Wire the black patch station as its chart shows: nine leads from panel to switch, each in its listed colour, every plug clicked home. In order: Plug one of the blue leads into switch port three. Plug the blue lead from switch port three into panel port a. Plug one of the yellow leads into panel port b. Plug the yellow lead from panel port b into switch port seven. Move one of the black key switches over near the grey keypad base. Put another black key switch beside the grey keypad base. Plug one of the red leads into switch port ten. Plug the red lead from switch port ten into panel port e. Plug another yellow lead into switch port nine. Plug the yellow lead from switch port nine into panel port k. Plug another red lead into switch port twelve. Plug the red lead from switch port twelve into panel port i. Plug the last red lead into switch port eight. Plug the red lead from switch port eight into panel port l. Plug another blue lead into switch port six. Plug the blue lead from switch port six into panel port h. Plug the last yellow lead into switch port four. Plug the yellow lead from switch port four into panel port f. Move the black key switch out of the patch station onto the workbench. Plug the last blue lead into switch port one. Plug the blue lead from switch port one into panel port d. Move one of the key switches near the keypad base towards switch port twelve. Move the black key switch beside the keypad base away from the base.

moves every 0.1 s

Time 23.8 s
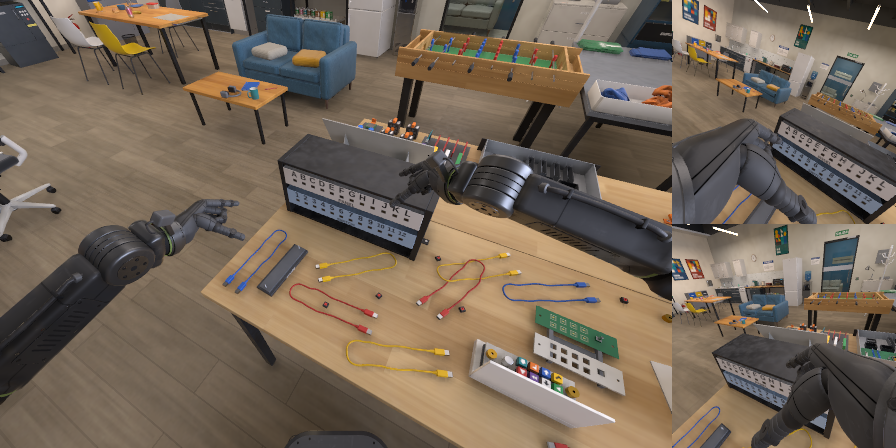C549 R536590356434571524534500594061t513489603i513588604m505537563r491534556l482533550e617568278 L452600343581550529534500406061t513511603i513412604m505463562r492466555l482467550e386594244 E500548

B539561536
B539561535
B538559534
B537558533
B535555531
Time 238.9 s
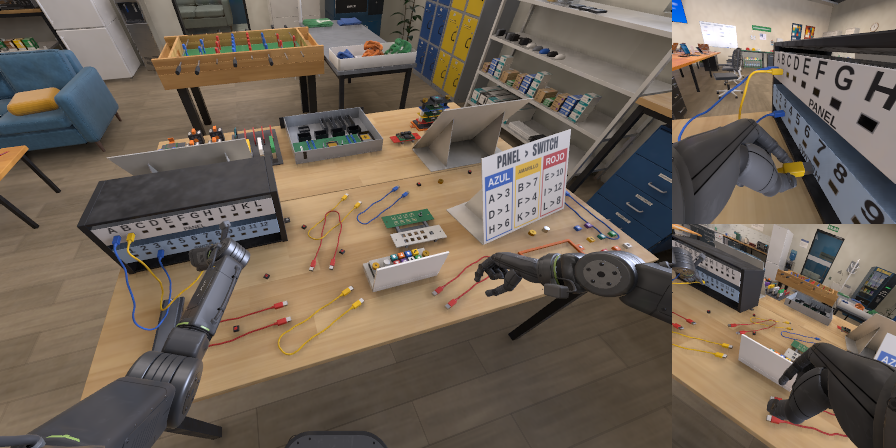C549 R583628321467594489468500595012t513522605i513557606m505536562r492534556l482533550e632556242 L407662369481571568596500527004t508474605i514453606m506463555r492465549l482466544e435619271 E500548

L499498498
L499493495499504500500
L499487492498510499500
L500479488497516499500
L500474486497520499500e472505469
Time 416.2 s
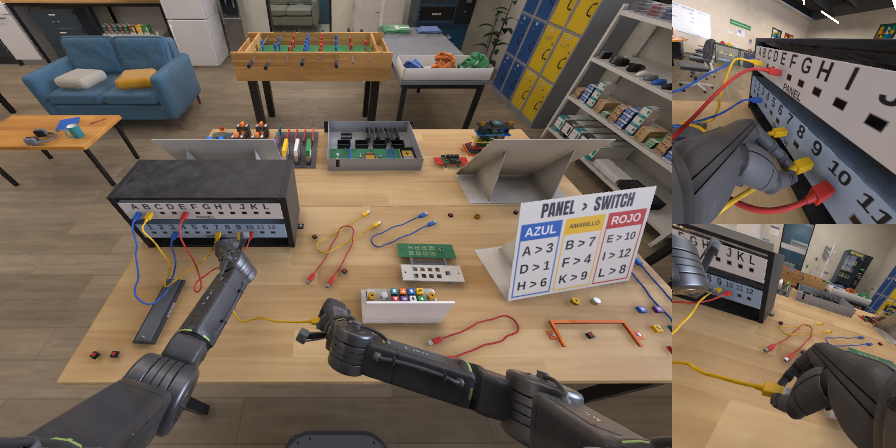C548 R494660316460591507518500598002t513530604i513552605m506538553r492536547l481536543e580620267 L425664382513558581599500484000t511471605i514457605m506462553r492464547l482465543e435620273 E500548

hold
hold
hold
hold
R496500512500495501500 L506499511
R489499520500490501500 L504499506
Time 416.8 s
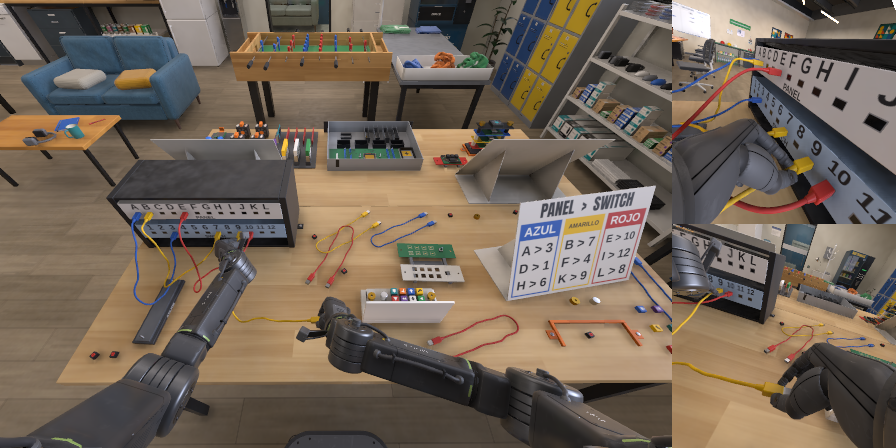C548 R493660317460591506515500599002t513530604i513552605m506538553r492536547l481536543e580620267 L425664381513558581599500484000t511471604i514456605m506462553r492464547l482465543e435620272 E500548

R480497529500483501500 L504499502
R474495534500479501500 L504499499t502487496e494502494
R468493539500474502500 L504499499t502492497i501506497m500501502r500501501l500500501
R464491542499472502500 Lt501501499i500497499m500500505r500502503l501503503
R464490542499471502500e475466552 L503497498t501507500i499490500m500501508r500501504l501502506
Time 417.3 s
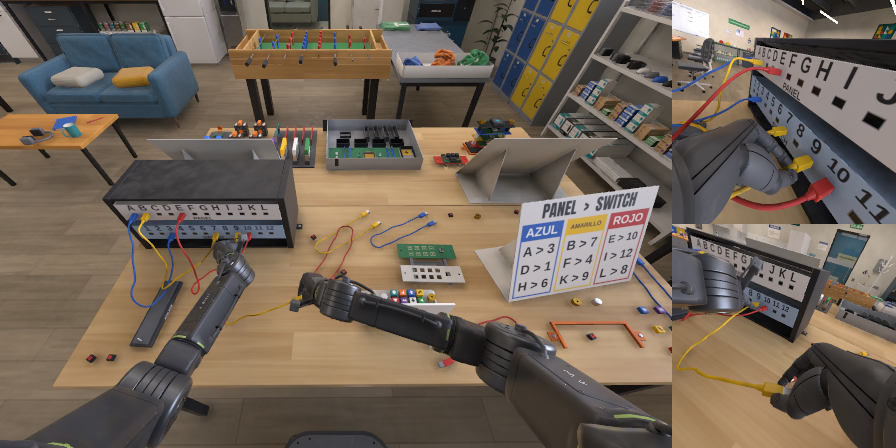C549 R479658330459591491480501598002t513530604i513552605m506538553r492536547l481536543e573613280 L425664378514557581599500483000t512470604i514453605m506463556r492465549l482467545e432620267 E500548

R466489540500473502500e471462549 L502494494t500508501i499489500r500501506
R470490536500476502500 L499491489t500507501i499490500
R474491531500479502500 L498488483t500503500i500496500m499500502r500501504
R478492525500483502500 L497484477r500500502l500500501
R482493520501487502500 L496480472i500501500m500500501
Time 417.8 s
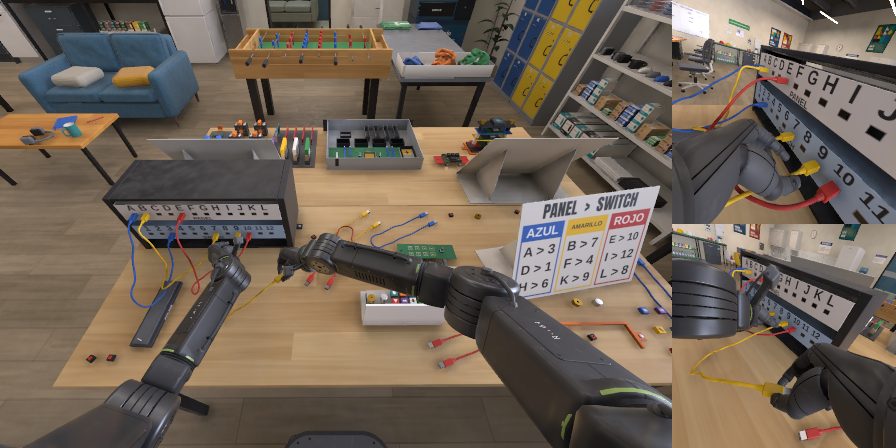C549 R467655344462590476449501586002t513530604i513552605m506538553r492536547l481536543e560598296 L424660372514557581599500483012t513477604i513443605m505463562r492466555l482467549e429622260 E500548

R489495513501492501500 L495476468
L497475464500501501500t500504500i500498500
L510479463499508501500i500497500e476498466
L525484464499516501500e473495467
L538488464498523501500e470491469
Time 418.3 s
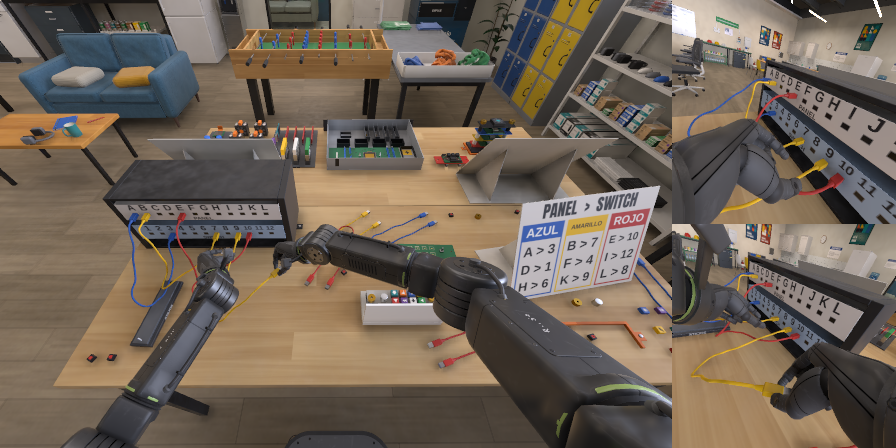C549 R465654347463590475445500583002t513530604i513552605m506538553r492536547l481536543e555595299 L428651357522559578596500472017t512481604i513440605m506463562r492466556l482467550e420622245 E500548

Rt500513495i503485494 L545489463498527501500e470488471
L545489463497527501500e471485476
L543490465497525501500e473484482
L537491470498522501500e476485488
L532493474499519501500e480487493
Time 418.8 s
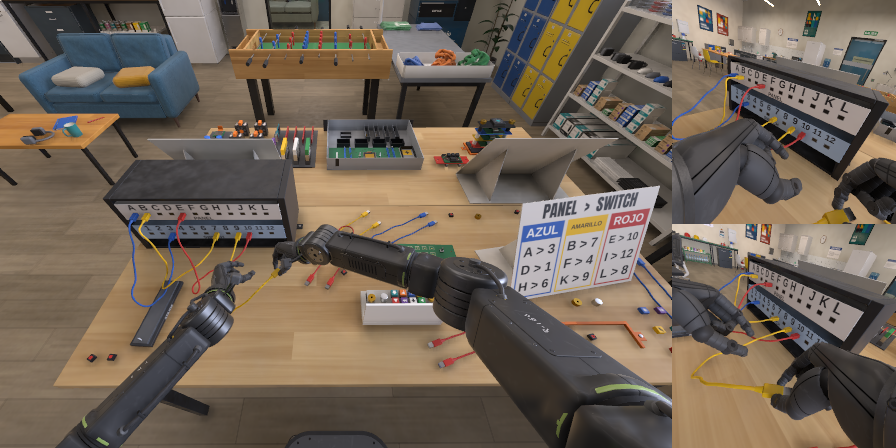C549 R465654347463590475445500583003t512530604i514551604m506538553r492536547l481536543e555595299 L446647342547562563580500440017t512481604i513440605m506463562r492466556l482467550e408617235 E500548

L527494479499516501500
Ri501487495 L521495483499513500500
L514497489499508500500
L507498494
hold
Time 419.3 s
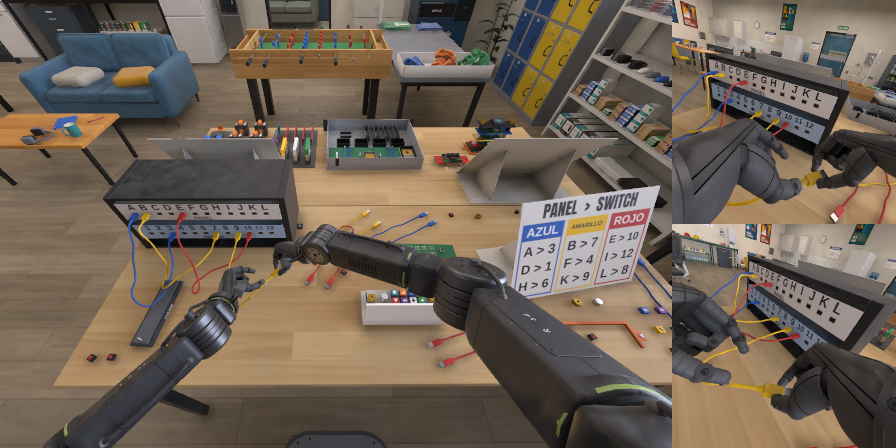C549 R465654347463590475445500583003t512529604i513551604m506538553r492536547l481536543e555595299 L453645336555563555571500429017t512481604i513440605m506463562r492466556l482467550e403613233 E500548

Rt502514495
hold
hold
L501499499
R501498498 L502499499
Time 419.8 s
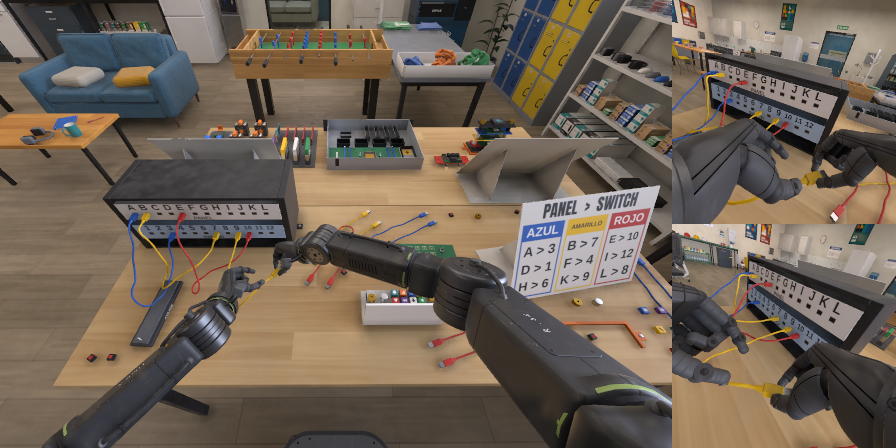C549 R465654347463590475445500583003t512529604i513551604m506538553r492536547l481536543e555595299 L453645336555563555570500429017t512481604i513440605m506463562r492466556l482467550e403613233 E500548

hold
hold
hold
L507505505
L513511512499500501500
L518517516
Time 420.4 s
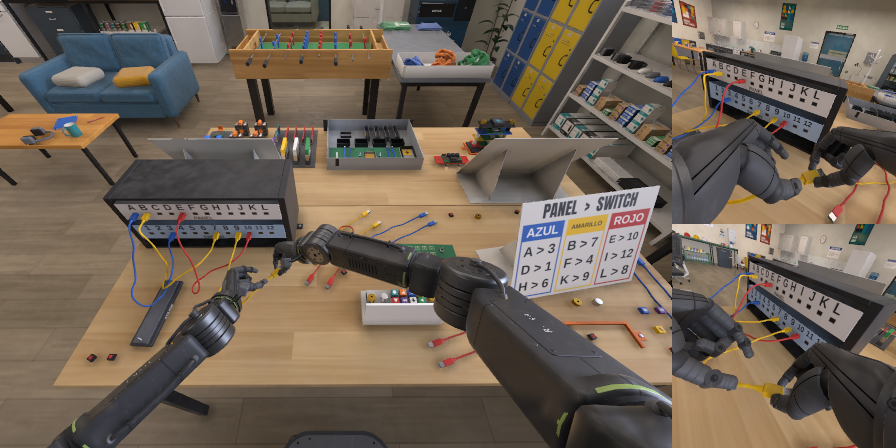C549 R465654347463590475445500583003t512529604i513551604m506538553r492536547l481536543e555595299 L455647338555563555570500429017t512481604i513440605m506463562r492466556l482467550e406615235 E500548

L519518517499500501500
L516517513
L511513509
L506508504
hold
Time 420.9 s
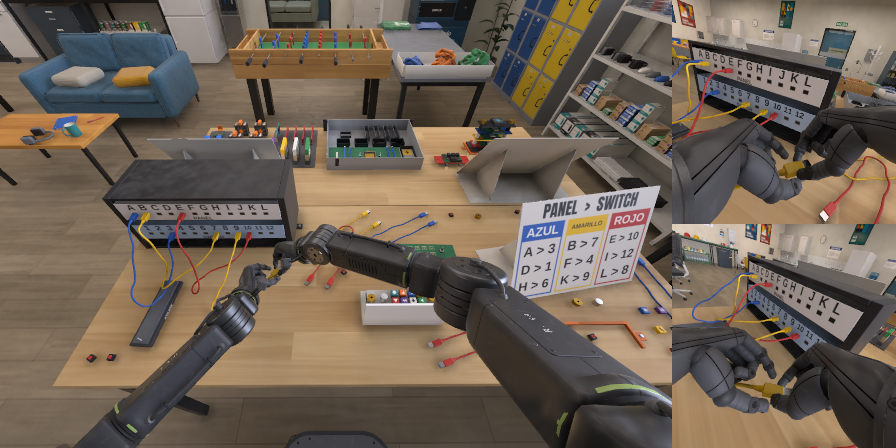C549 R465654347463590475445500583003t512529604i513551604m506538553r492536547l481536543e555595299 L461654344555564554570500429017t512481604i513440605m506463562r492466556l482467550e413620240 E500548

L501501499500500501500
R501499499 Lt500498500i500503500
L501499499t500495500i500505500
Li500505500
Lt500496500i500505500
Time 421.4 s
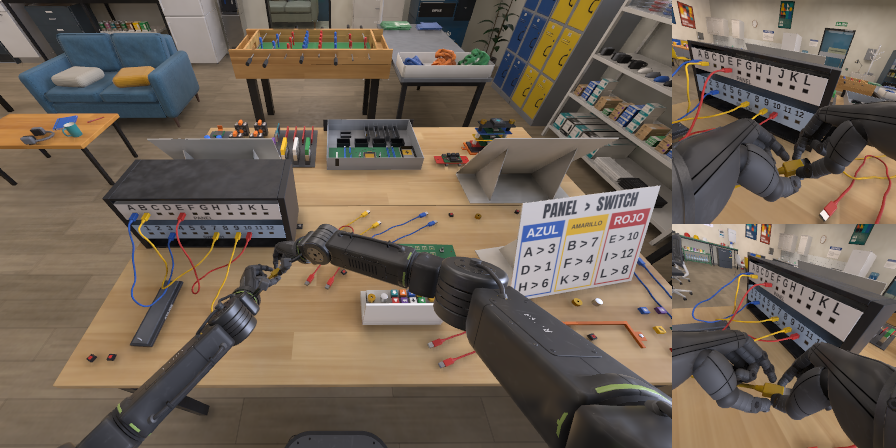C549 R465654347463590475445500583003t512529604i513551604m506538553r492536547l481536543e555595299 L461654344554565554570500429011t512478604i513444605m506463562r492466556l482467550e413620240 E500548

Lt500496500i500505500
Li500505500
Lt500496500i500505500
Lt501495500i500501500
Rt503514495 Lt501495500
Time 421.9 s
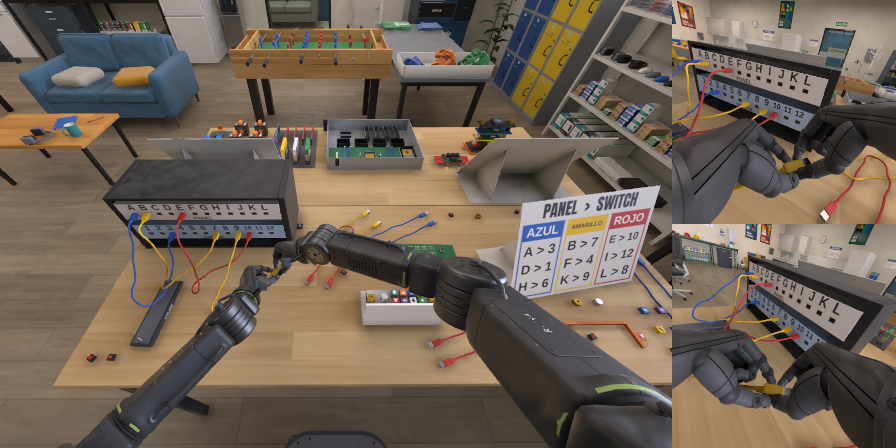C549 R465654347463590475445500583003t512530604i513551604m506538553r492536547l481536543e555595299 L461654344554565554570500429005t512474605i513449606m506463562r492466556l482467550e413620240 E500548

Lt501495500
Lt501497499i501506499
Lt501493498i502511497m500500499r500500498l500500499
Lt502488496i503515495m500500497l500500498
Lt502489497i502512496r500500497
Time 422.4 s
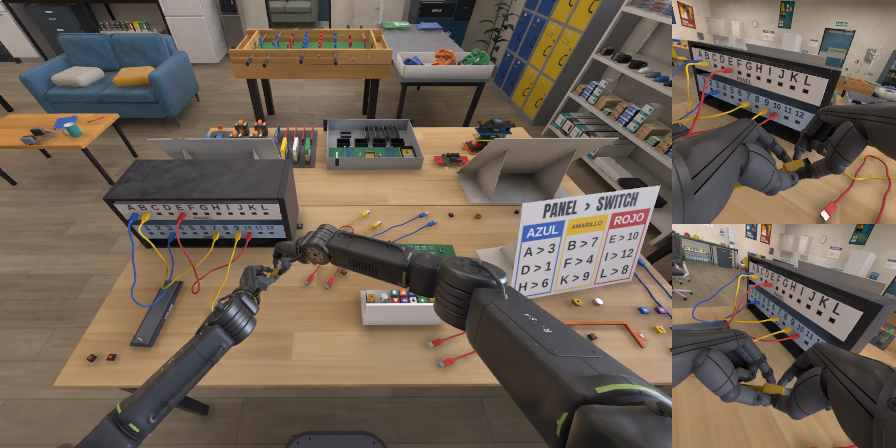C549 R465654347463590475445500583003t512529604i513551604m506538553r492536547l481536543e555595299 L461654344554565554570500429003t512473605i514450606m506463561r492466554l482467549e413620240 E500548

Lt501493498i501508498m500500497l501500498
Lt501495498i500506498m500500497r500500498l501500498
Lr500500498
Lm500500498
Ll500499499
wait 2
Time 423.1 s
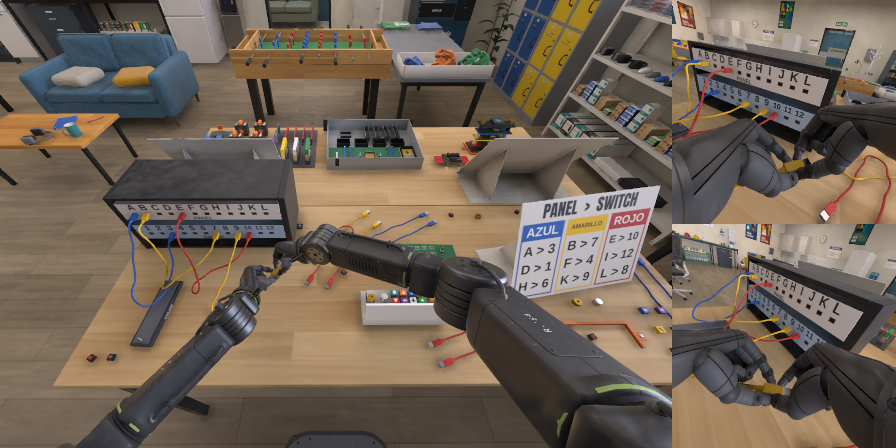C549 R465654347463590475445500583003t512529604i513551604m506538553r492536547l481536543e555595299 L461654344554565554570500429004t512473604i513450606m506463556r492466551l482466546e413620240 E500548

Rt501507498i501494498 Lr499499499
Rt500501500i500499500
Rt500499500i500501500
Rt500498500i500501500
Ri500502500
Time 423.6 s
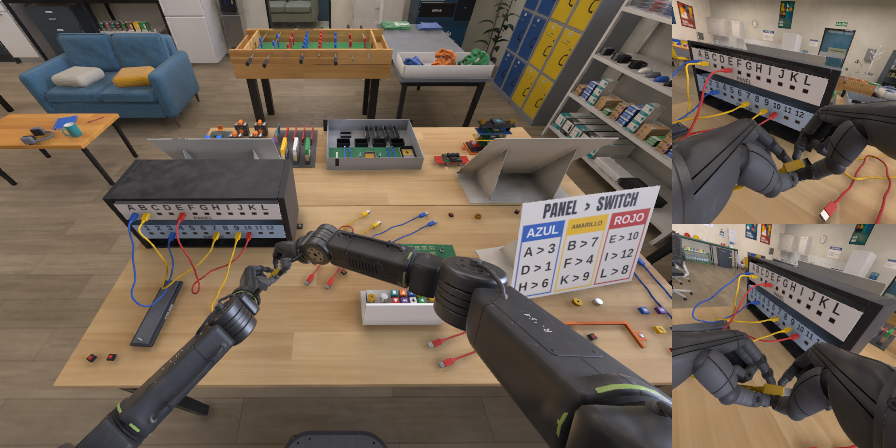C549 R465654347463590475445500583005t512528604i513553604m506538553r492536547l481536543e555595299 L461654344554565554570500429004t512473604i513450606m506463556r491465550l482466545e413620240 E500548

hold
Rt501498500i500501500
Ri500498500
R502498499
R503495500
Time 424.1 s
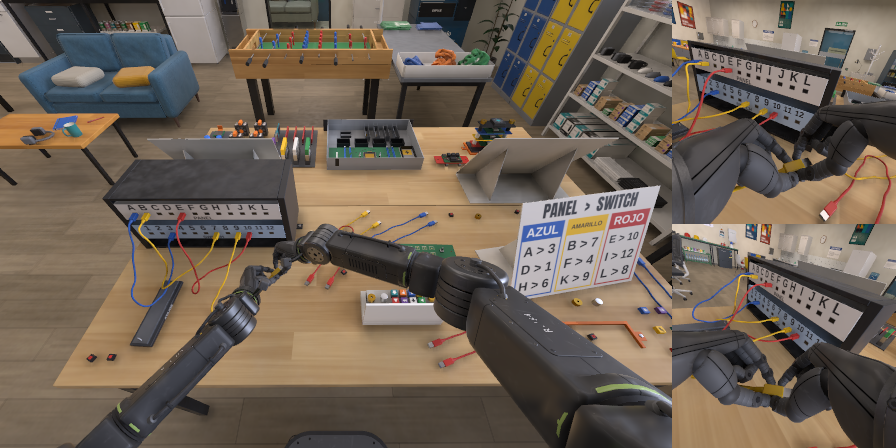C549 R465653347463590475445500583006t512527604i513553605m506538553r492536547l481536543e555595299 L461654344554565554570500429004t512473604i513450606m506463556r491465550l482466545e413620240 E500548

R505490501
R506485502t501499500
R509479504
R512473506t500498500i500501500m500499502r500500501l500499502
R514466508t500497500i500502500m500500504r500497503e516482509
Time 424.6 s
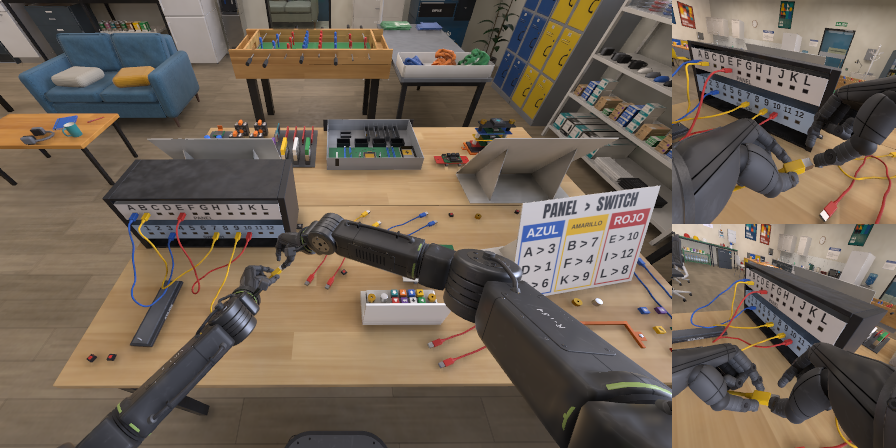C549 R468645349463590475445500584008t513525604i513553605m506538553r492536548l481535544e559593301 L461654344554564554570500429004t512473604i513450606m506463556r491465550l482466545e413620240 E500548

R517461509i500503501m500499504r500498505l501498504
R515466508t500498501m500498504r500499503l500499502
R510479505m500499505r500500502l501498503
Rr500500502l501499503
R501497499
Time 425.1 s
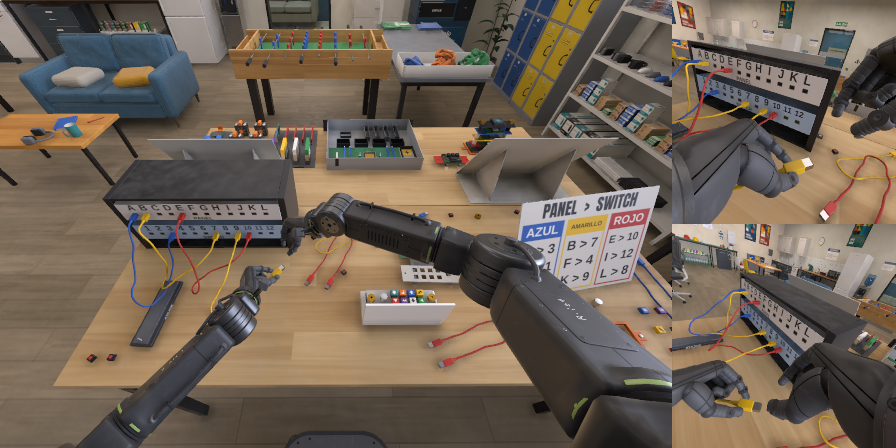C549 R472636352463590475445500583011t513522605i513556606m506536560r492534553l482532548e565587303 L461654344554565554570500429004t512473604i513450606m506463556r491465550l482466545e413620240 E500548

Rm500500502r500500502
Rr500500502l500500501
hold
B499499500
Rr500500501 B495491500
B488478500
